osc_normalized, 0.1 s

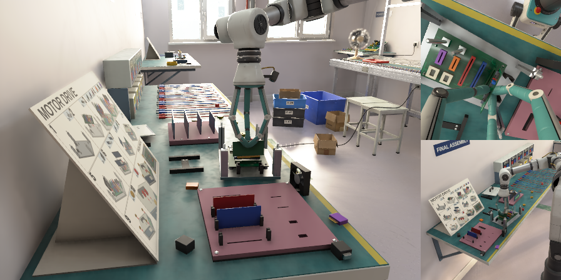R 452 -334 78, 3 13 -99, 29 95 14, 1, tips 0 -9 198, 5 4 198, -2 4 199. Base. Camera 762 423 361, -25 -91 -32, -96 27 -1

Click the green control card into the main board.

[0.003, 0.002, 0.003, -0.054, 0.017, -0.013, 0.45, 0.000, 0.000, 0.000, 0.000, 0.000, 0.000, 0.000, 0.000, 0.000, 0.000, 0.000, 0.000]
